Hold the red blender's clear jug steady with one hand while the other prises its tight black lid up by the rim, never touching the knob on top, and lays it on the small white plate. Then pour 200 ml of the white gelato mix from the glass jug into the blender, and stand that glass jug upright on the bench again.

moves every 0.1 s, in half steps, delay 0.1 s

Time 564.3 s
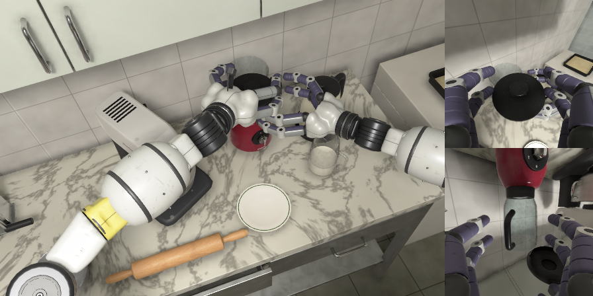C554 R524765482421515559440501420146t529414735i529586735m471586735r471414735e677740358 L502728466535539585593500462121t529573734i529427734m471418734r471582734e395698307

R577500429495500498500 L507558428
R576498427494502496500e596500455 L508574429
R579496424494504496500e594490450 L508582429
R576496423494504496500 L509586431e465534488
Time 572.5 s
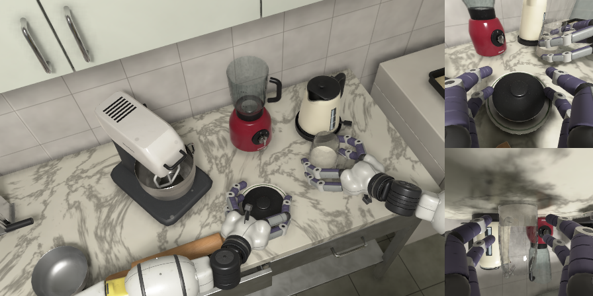C554 R564817458448542574418500443135t529419735i529580735m471580735r471420735e713783342 L507817417535541584592500461134t529580734i529421734m471418734r471582734e369764304

hold
hold
hold
Rt500509500i500495500m500495500r500506500 L500502500t500506500i500494500m500548497r500451497
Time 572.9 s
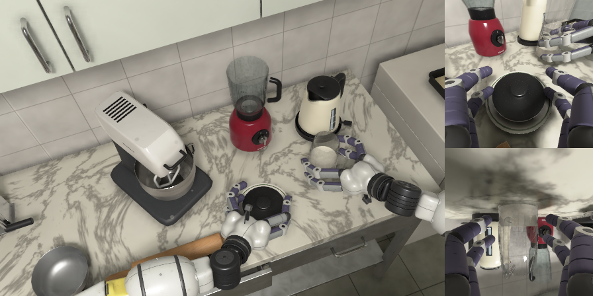C554 R564817458448542575418500443135t529419735i529580735m471580735r471420735e713783341 L507817417535541584592500461134t529580734i529421734m471418734r471582734e369764304

Rt500515500i500489500m500489500r500512500 L500500500t500508500i500492500m500545498r500454498
Ri500489500m500489500r500512500 Li500493500m500544499r500455499
Rt500505500i500488500m500488500r500512500 L500500500m500543499r500456499
Rt500506500i500488500m500488500r500512500 Lm500542499r500457498
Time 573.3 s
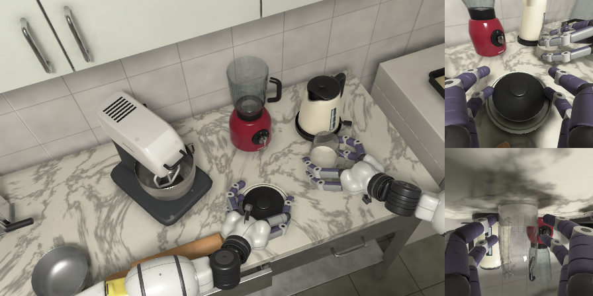C554 R564817458448542575418500443112t529433735i529571735m471571735r471430735e713783341 L507817417535541584592500461148t529587735i529414735m471418735r471582735e369764304

Rt500510500i500488500m500488500r500512500 L500500500m500541499r500458498
Rt500510500i500495500m500495500r500505500 Lm500540498r500459498
Rt500500499i500495500m500500499r500499500 Lm500538498r500461498
Rt500508498i500486498m500485498r500513498 Lm500537498r500462498
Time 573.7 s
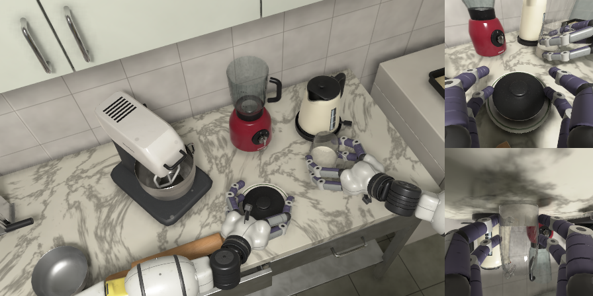C554 R564817458448542575418500443093t529440735i529560735m471561735r471441735e713783341 L507817417535541584592500461149t529588735i529413735m471418736r471582736e369764304

Rt500519497i500472495m500470495r500528495 Lm500536499r500463498
Rt500528495i500462491m500460492r500540491 Lm500535499r500464498
Rm500462491 Lm500534499r500465498
Lm500533499r500466499
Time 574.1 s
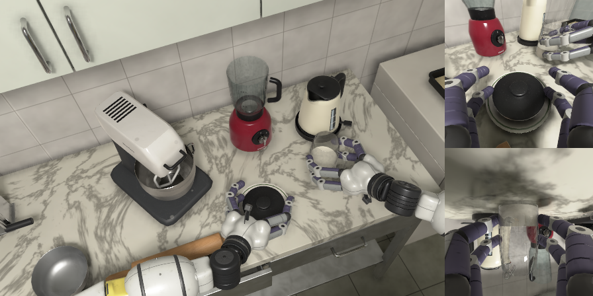C554 R564817458448542575418500443090t530441734i529557734m471558734r471442735e713783341 L507817417535541584592500461149t529588735i529413735m471418736r471582736e369764304

Lm500532499r500467499
Lm500531499r500468499
Lm500529499r500469499
Lt500504500i500496500m500525500r500474500
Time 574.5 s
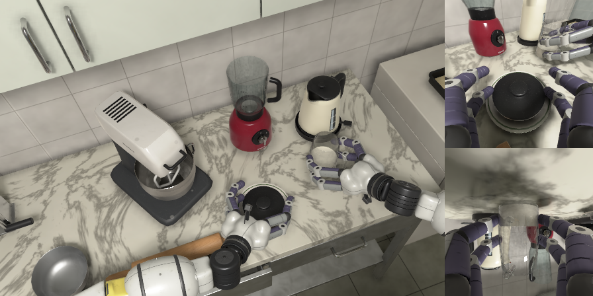C554 R564817458449543574418500443090t530441734i529557734m471558734r471442734e713783342 L507817417535541584592500461149t529588735i529413735m471418736r471583736e369764304

R500494500 L500498500t500506500i500494500m500520501r500478501
R498486501 Lm500518501r500480501
R499468503 L500496500i500497500m500516501r500482501
R499446503502500499500 Lm500514501r500484501
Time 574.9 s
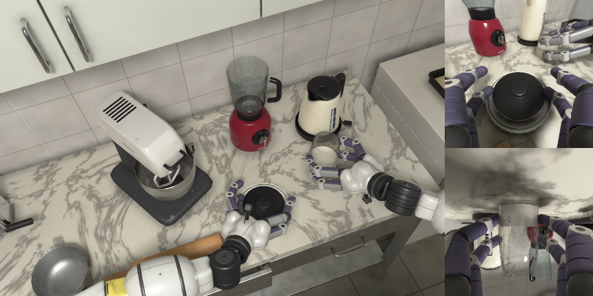C554 R564817458449543574418500443089t530441734i529557734m471558734r471442734e713782342 L507817417535541584592500461160t529593735i529408735m471417736r471583736e369764304

R497422504503500496500e496454511 Lm500512501r500486501
R495408503502500495500e492438515 L500496500m500510501r500489501
R494396505504502494500e489438514 L500490500m500508501r500491501
R495392507504502494500e486436516 L499482498m500506501r500493501
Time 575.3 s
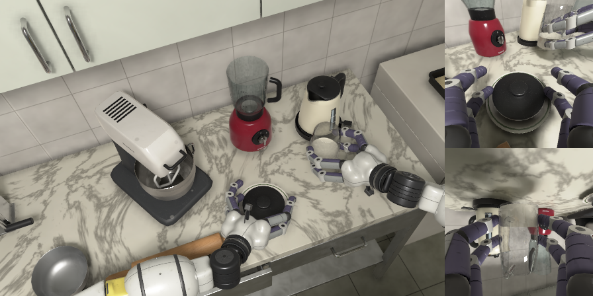C554 R564802459449542575418503443089t530442734i529557734m471558734r471442734e712774343 L507817417535541584592500461161t529593735i529407735m471416736r471583736e369764304

R494388510505500493500e483434515 L496468491m500505501r500495501e497478493
R492398511505500491500e480438514 L487466482m500503500r500497500
R486388518507502492500 L473446471m500501500r500499500
R484400521506502490500e462436518 L459452451m500499500r500501500
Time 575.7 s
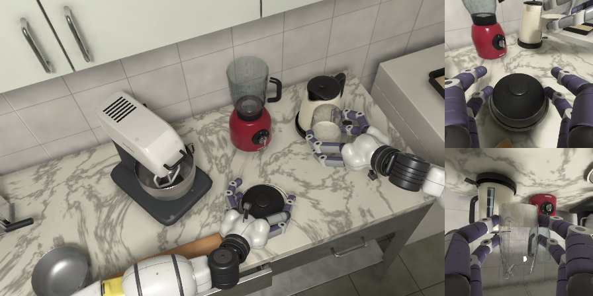C554 R562780461452543577418509444089t530442734i529557734m471558734r471442734e708761347 L506811416535540584592500461161t529593735i529407735m471416736r471583736e367759302

R474412537510502488500e451440522 L445458438m500498500r500503499e449478427
R470418552513504485500e437444526 L437460430m500497499r500504499e444478412
R464418558514504482500e427444529 L443460432m500493499r500507499e449480409
R460422559514504482500e417446527 L450472438m500493499r500507499e457488421
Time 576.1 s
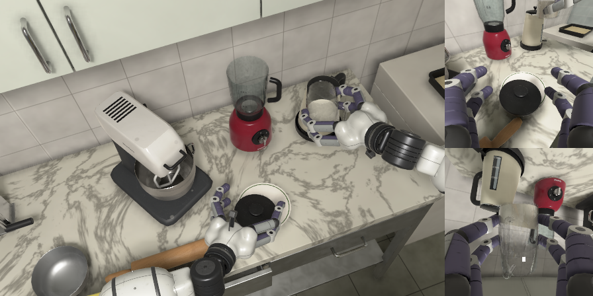C554 R558760469457543580418520446089t530442734i529557734m471558734r471442734e698747351 L495801403535540584592500461161t529593735i529407735m471413736r471586736e357754287

R458426565515504481500e414448524 L464482462e473492444
R460428568515506481500e410450521 L478488477r500503499
R459426567515506481500e408450516 Lr500502500
R455426564515504481500 L496498495
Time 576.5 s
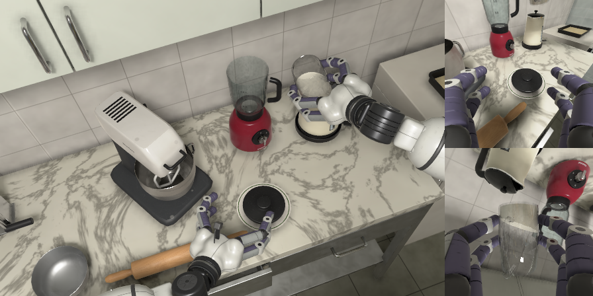C554 R550745484465541584422536449089t530442734i529557734m471558734r471442734e679735357 L487796394536541584592500461161t529593735i529406735m471407735r471593735e350752274

R452432561517504481500
R445438560517506481500
R433442555517506481500
R425448547518506478500
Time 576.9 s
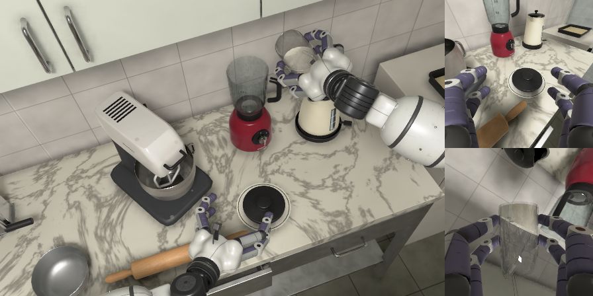C554 R539730498472539588428552455089t530442734i529557734m471558734r471442734e657726359 L486796393535541584592500461161t529593735i529406735m471407735r471594735e349752273

R431462540520506477500
R441474535522504476500e399482489
R459490525523502473500e429492492
R478502515522502472500
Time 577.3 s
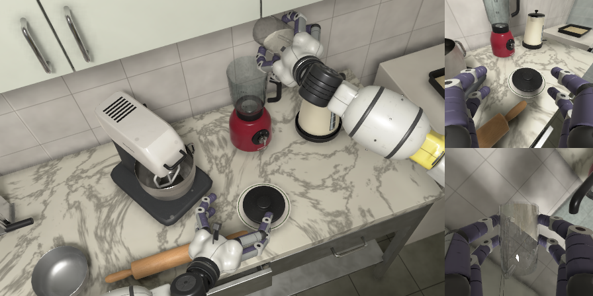C554 R525721508481533592438568462089t530442734i529557734m471558734r471443734e630720357 L486796393535541584592500462161t529593735i529406735m471407735r471594735e350752273

R493514508519502475500
R500516504516500479500t500528494i500460490m500460491r500540490
R503514501513500485500
R503508501506500490500
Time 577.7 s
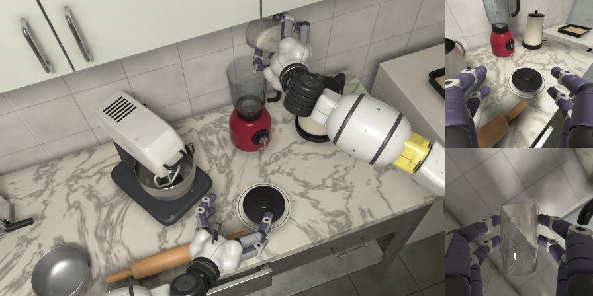C554 R522723510487524596452584473089t530442734i529557734m471558734r471443734e625721357 L486796393535541584592500461161t529593735i529406735m471407735r471594735e349752273

hold
hold
hold
hold
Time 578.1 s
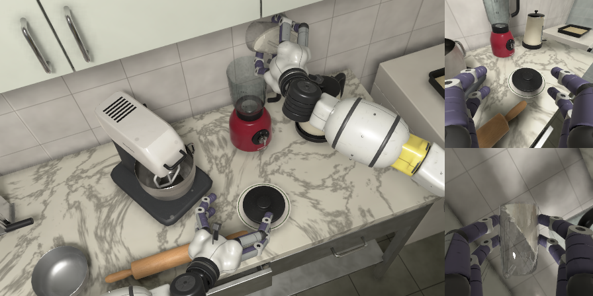C554 R523724510488522597456586475089t530442734i529557734m471558734r471443734e625722357 L486796393535541584592500461161t529593735i529406735m471407735r471594735e349752273

hold
hold
hold
hold
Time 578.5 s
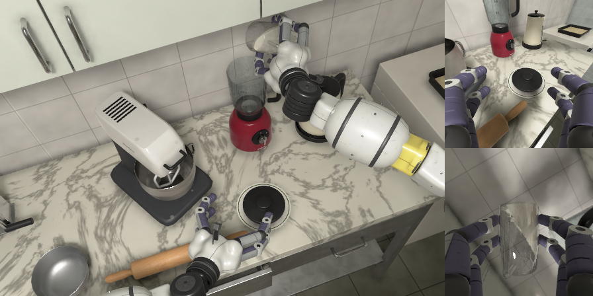C554 R523724510488522597456586475089t530442734i529557734m471558734r471443734e625722357 L486796393535541584592500461161t529593735i529406735m471407735r471594735e349752273

hold
hold
hold
R502496499507500488500
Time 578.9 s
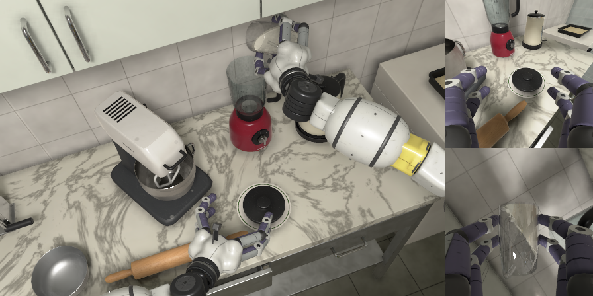C554 R523724510488522597456586475089t530442734i529557734m471558734r471443734e625722357 L486796393535541584592500461161t529593735i529406735m471407735r471594735e349752273

R499494498513500476500
R496490497515500475500
R499488498514500478500
R499490498511500481500
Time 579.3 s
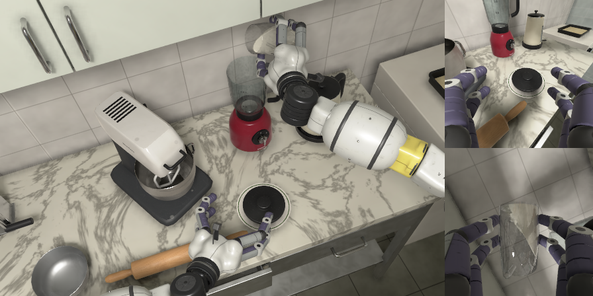C554 R523723510490516598468593482089t530442734i529557734m471558734r471443734e624721357 L486796393535541584592500461161t529593735i529406735m471407735r471594735e349752273

R499492498508500485500
R496494497506500490500
R499494498
R499496498501500497500
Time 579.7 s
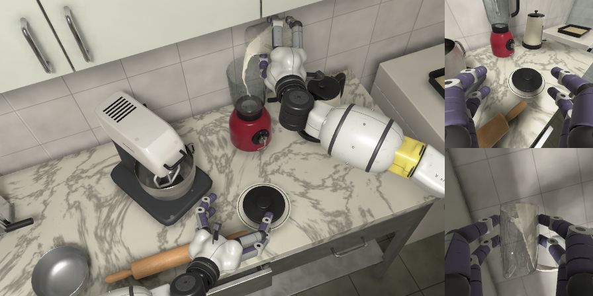C554 R522721510492510599479597488089t530442734i529557734m471558734r471443734e624720356 L486796393535541584592500461161t529593735i529406735m471407735r471594735e349752273

R499496498501500497500
R499496498503500496500
R500496500503500496500
R500496500503500496500
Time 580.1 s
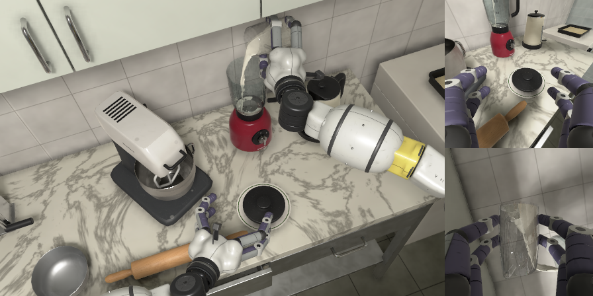C554 R522721510492509599482598490089t530442734i529557734m471558734r471443734e623720356 L486796393535541584592500461161t529593735i529406735m471407735r471594735e349752273

R499496498503500496500
hold
R499498498501500497500
R499496498503500496500
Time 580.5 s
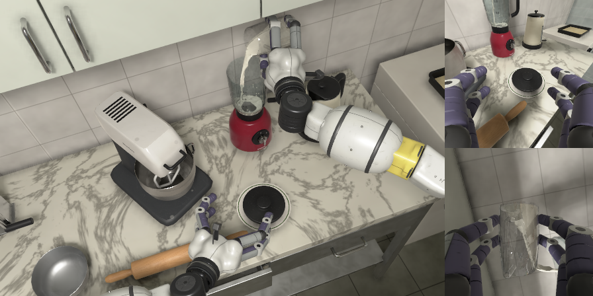C554 R522721510492508599484598491089t530442734i529557734m471558734r471443734e623720356 L486796393535541584592500461161t529593735i529406735m471407735r471594735e349752273

R499496498503500496500
R500496500503500496500
R500496500503500496500
hold
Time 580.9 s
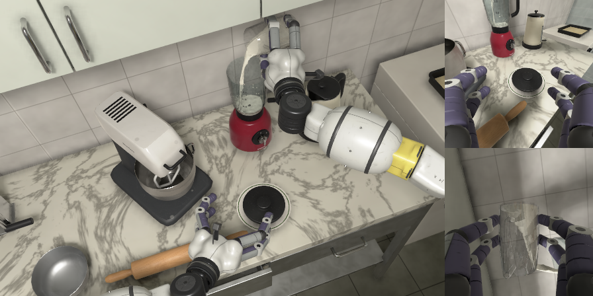C554 R522720510492506600487599493089t530442734i529557734m471558734r471443734e623720356 L486796393535541584592500461161t529593735i529406735m471407735r471594735e349752273

R499496498501500497500e496492497
R499496498503500496500e495492498
R499496498503500496500
R499498498501500497500
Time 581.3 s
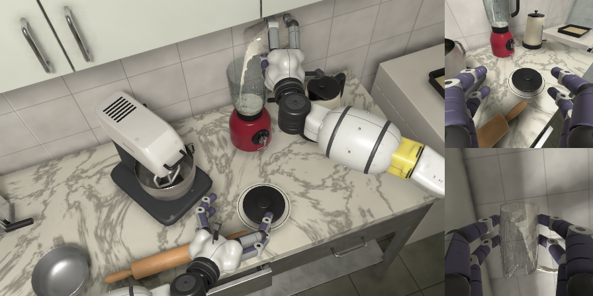C554 R522720510493505600490599495089t530442734i529557734m471558734r471443734e623719356 L486796393535541584592500461161t529593735i529406735m471407735r471594735e349752273

R500496500501500497500
R497494499503500496500
R499496498502500495500
R499498498502500495500
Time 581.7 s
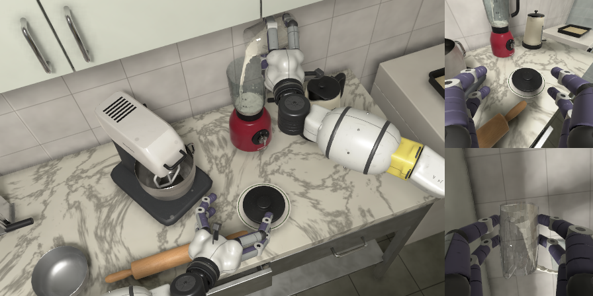C554 R522719510493504600492600496089t530442734i529557734m471558734r471443734e622718356 L486796393535541584592500461161t529593735i529406735m471407735r471594735e349752273

R499496498503500496500
hold
hold
R503502501495500509500
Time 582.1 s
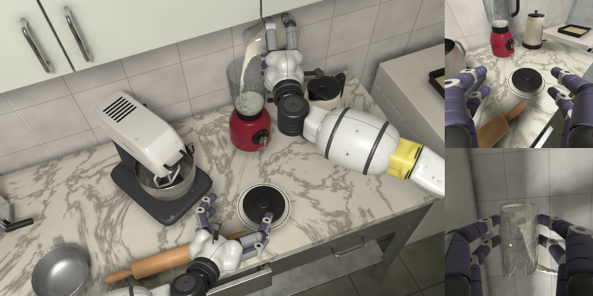C554 R521719509493503600495600497089t530442734i529557734m471558734r471443734e622718355 L486796393535541584592500461161t529593735i529406735m471407735r471594735e349752273

R506506504488500521500
R509510505484500528500
R508512503484500528500
R504512500486500527500
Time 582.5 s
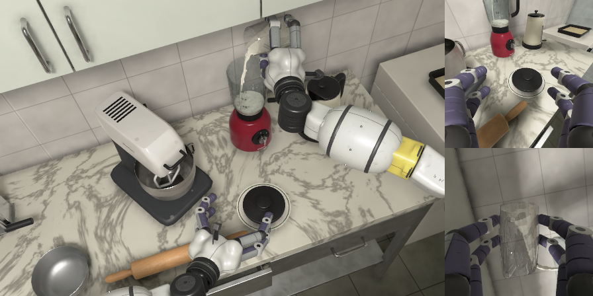C554 R522721510492509599482598490089t530442734i529557734m471558734r471443734e623719356 L486796393535541584592500461161t529593735i529406735m471407735r471594735e349752273

R503508501486500527500
R501506502485500525500
R503504501485500525500
R500502500492500515500
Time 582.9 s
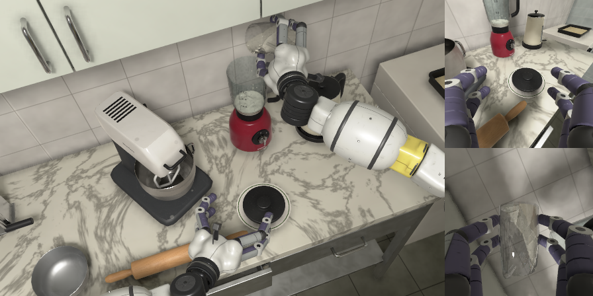C554 R523724510489520597460589478089t530442734i529557734m471558734r471443734e625722357 L486796393535541584592500461161t529593735i529406735m471407735r471594735e349752273

hold
hold
hold
R502498499500500500500
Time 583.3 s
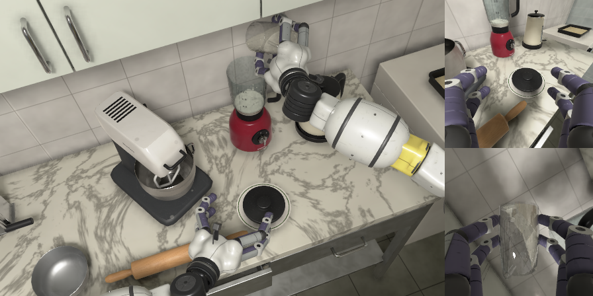C554 R523724510488521597456587476089t530442734i529557734m471558734r471443734e625722357 L486796393535541584592500461161t529593735i529406735m471407735r471594735e349752273

hold
hold
hold
hold
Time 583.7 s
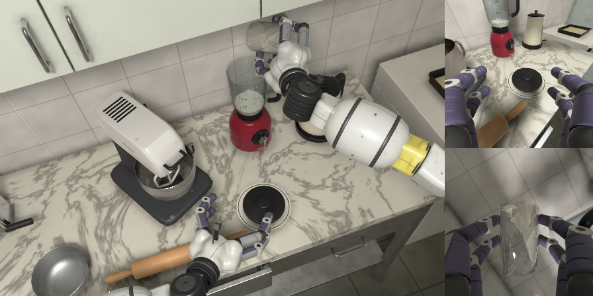C554 R523724510488522597456587475089t530442734i529557734m471558734r471443734e625722357 L486796393535541584592500461161t529593735i529406735m471407735r471594735e349752273

hold
hold
R499496498498500505500
R499492498495500509500
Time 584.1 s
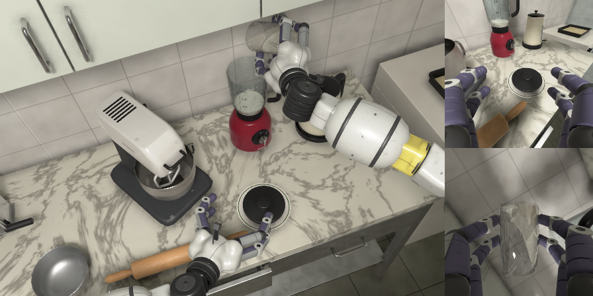C554 R523724510488522597456587475089t530442734i529557734m471558734r471443734e625722357 L486796393535541584592500461161t529593735i529406735m471407735r471594735e349752273

R499486498492500515500e498490496
R498480496488500521500
R507482492485498525500
R522492485484498528500
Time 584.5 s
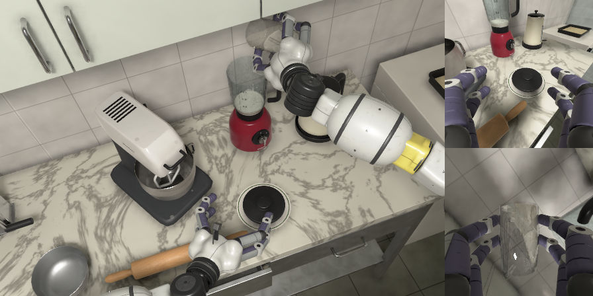C554 R522722510486526596447579471089t530442734i529557734m471558734r471443734e625721357 L486796393535541584592500461161t529593735i529406735m471407735r471594735e349752273

R545506474484498528500
R562520463484496528500
R572536456485496525500
R576550450485496523500
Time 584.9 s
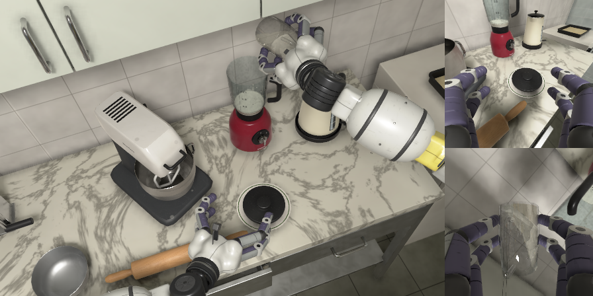C554 R532724503477533592431560461089t530442734i529557734m471558734r471443734e648724359 L486796393536541584592500461161t529593735i529406735m471407735r471594735e349753273

R568558443484494521500e625534497
R561566437484494521500e618536491
R552570433485494519500e606540489
R545576432485496519500e598548486
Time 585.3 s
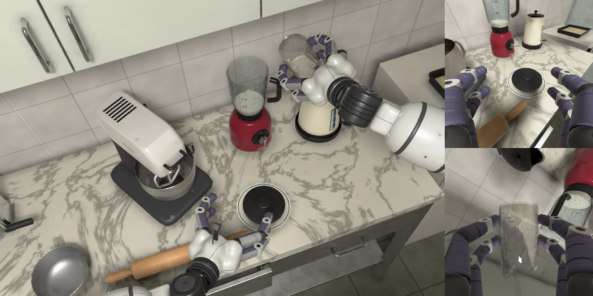C554 R544735492470537588424546455089t530442734i529557734m471558734r471443734e668730358 L486796393536540584592500461161t529593735i529406735m471407735r471594735e349753273

R544576430485496519500e592554484
R544578430483496519500e590554479
R544578430483494519500e590556474
R543582432485494519500e585556470
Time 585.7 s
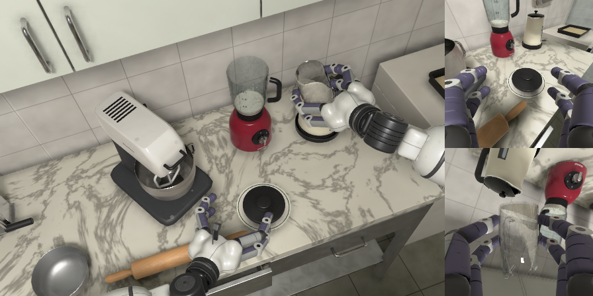C554 R554751477462540584419529449089t530442734i529557734m471558734r471443734e689742355 L486796393536541584592500461161t529593735i529406735m471407735r471594735e349752273

R536582442486496518500e575558470
R530594452487496515500e560558473
R517596467490496512500e545556478
R515610475491496509500e533562482
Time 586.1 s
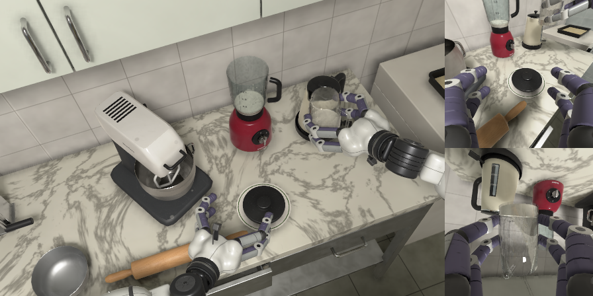C554 R562771463454541579417512445089t530442734i529557734m471558734r471443734e707758347 L486796393536541584592500461161t529593735i529406735m471407735r471594735e349753273

R508608485495496507500e525562483
R507610488494498505500e518560487
R506606490496498506500e515560486
R505614488494498505500e513566485
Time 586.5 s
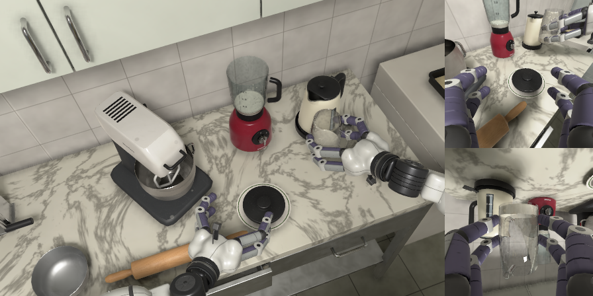C554 R563791460450541576418505444089t530442734i529557734m471558734r471443734e711768345 L486795393536540584592500461161t529593735i529406735m471407735r471594735e349752273

R504586494e509552487
R505570493497500504500e505536491
R504552494
R502532499
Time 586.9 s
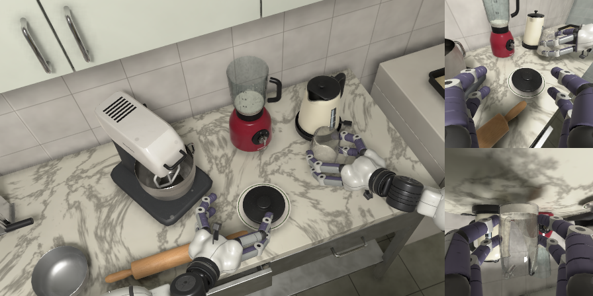C554 R564812458448542575418501443089t530442734i529557734m471558734r471443734e713780342 L486796393535541584592500461161t529593735i529406735m471407735r471594735e349752273

R502518499
R499506498
R499504498
hold
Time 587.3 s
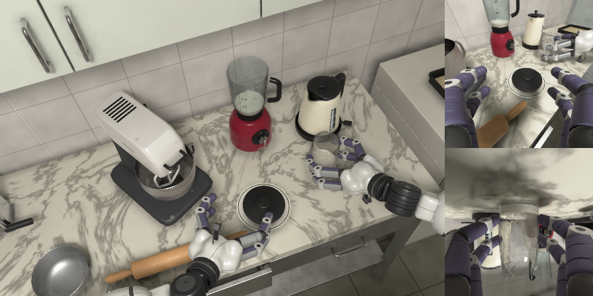C554 R564817458448541575418500443089t530442734i529557734m471558734r471443734e713784341 L486796393535541584592500461161t529593735i529406735m471407735r471594735e349752273

hold
hold
Rt500514498i500479497m500479497r500521497
Rt500501500i500500501m500499500r500501500
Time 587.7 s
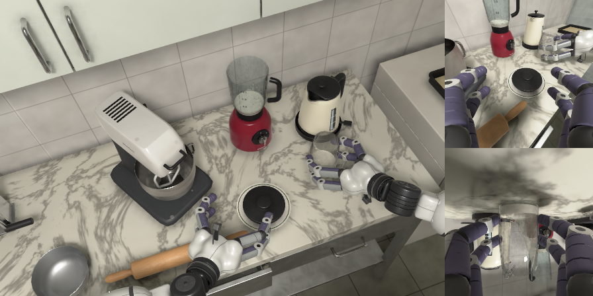C554 R564817458448542575418500443089t530442734i529557734m471558734r471443734e713783341 L486796393535541584592500461161t529593735i529406735m471407735r471594735e349752273

R501502502t500498500i500502500m500502500r500498500
Rt500496500i500504500m500503500r500496500
Rt500490500i500510500m500509500r500490500
Rt500485500i500515500m500515500r500484500
